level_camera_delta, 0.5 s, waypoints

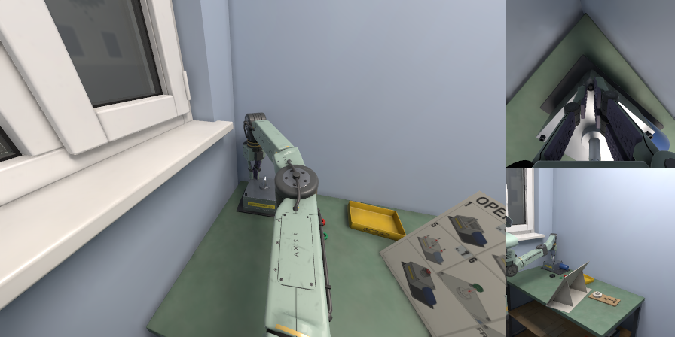R 3 435 668, -2 100 1, 88 1 48, 9. Base. Camera 535, 0 51 86, 100 0 0

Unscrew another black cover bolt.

R504500506503382498497 B500500500
